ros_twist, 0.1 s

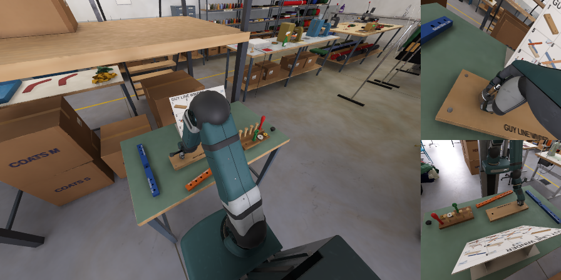R 571 73 49, 2 17 -99, 99 -13 0, 13, tips 11 27 125, 18 65 125, 7 44 70. Base. Head -25 47. Camera 12 138 753, 62 -29 -73, -43 -90 0

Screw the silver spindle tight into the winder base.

twist: {linear: {x: 0.000, y: 0.000, z: 0.000}, angular: {x: 0.00, y: 0.00, z: 0.00}}
gripper: {position: 0.000}
thumb: {thumb_x: -0.040, thumb_y: -0.153, thumb_z: 0.032}
index: {index_x: -0.021, index_y: 0.142, index_z: 0.032}
middle: {middle_x: 0.000, middle_y: 0.000, middle_z: 0.000}
cmd_vel: {linear: {x: 0.000, y: 0.000}, angular: {z: 0.00}}
head: {pan: 0.00, tilt: 0.00}
